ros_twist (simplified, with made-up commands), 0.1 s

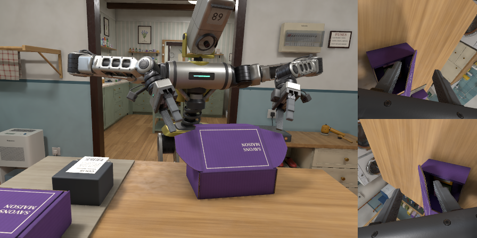R 469 -179 198, 58 34 -74, -76 -9 -64, 60. L 468 179 198, 58 -34 -74, 76 -9 64, 60. Base. Camera 1132 -299 355, -96 19 -21, 19 98 3

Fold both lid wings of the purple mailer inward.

right_twist: {linear: {x: -0.001, y: -0.001, z: -0.009}, angular: {x: 0.02, y: -0.07, z: -0.01}}
right_gripper: {position: 0.060}
left_twist: {linear: {x: -0.004, y: -0.004, z: -0.012}, angular: {x: 0.02, y: -0.06, z: 0.05}}
left_gripper: {position: 0.060}
cmd_vel: {linear: {x: 0.000, y: 0.000}, angular: {z: 0.00}}
